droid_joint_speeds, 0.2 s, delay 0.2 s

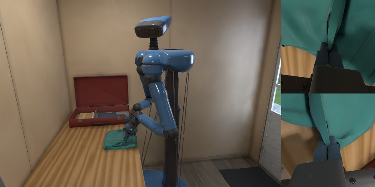R joints -59 -35 134 -25 -83 -28, 262 -98 47, 49 -1 -87, 87 -7 49, 6. L joints -57 -32 132 -24 -83 -38, 274 83 47, 49 -1 -87, -87 7 -49, 6. Torso joints 686. Base. Camera 310 1381 785, -12 -95 -27, -99 13 -2

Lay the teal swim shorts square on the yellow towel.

[0.00, 0.00, 0.00, 0.00, 0.00, 0.00, 0.60, 0.00, 0.00, -0.01, 0.00, 0.00, 0.00, 0.60, 0.000, 0.000, 0.000, 0.00]
